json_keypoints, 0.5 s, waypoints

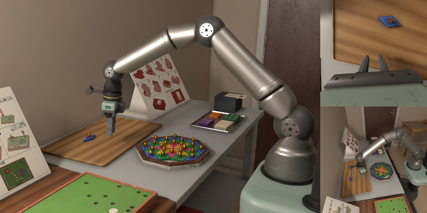R 655 81 66, 5 4 -100, 38 -92 -1, 26. Camera -93 1085 526, 46 -84 -28, -88 -48 1
{"arm": {"points": [648.8, 76.7, 185.9, 646.4, 102.5, 66.4, 664.0, 59.9, 65.8]}}

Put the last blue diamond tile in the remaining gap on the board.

{"arm": {"points": [758.7, 67.3, 179.5, 761.4, 90.4, 59.6, 765.4, 44.4, 59.7]}}
